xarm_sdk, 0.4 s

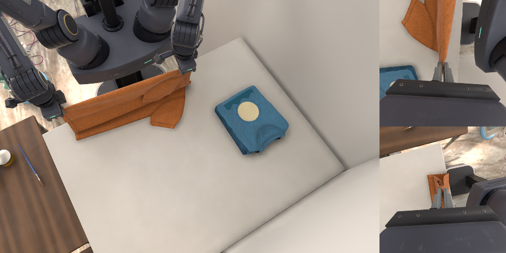R 304 -303 987, -13 1 -99, -99 9 13, 5. L 343 132 989, -13 1 -99, -99 9 13, 4. Base. Camera 853 -122 1880, -32 18 -93, 46 89 2
right.set_servo_cartesian([303.8, -302.8, 987.4, 172.4, 0.2, -95.0])
right.set_gripper_position(41)
left.set_servo_cartesian([342.9, 131.9, 988.8, 172.4, 0.0, -95.0])
left.set_gripper_position(32)
base.move(0.0, 0.0, 0.0)

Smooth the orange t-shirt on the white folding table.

right.set_servo_cartesian([332.6, -305.5, 958.4, 166.3, 0.1, -95.1])
right.set_gripper_position(54)
left.set_servo_cartesian([370.6, 129.1, 960.1, 166.6, 0.4, -95.0])
left.set_gripper_position(0)
base.move(-0.2, 0.0, 0.0)
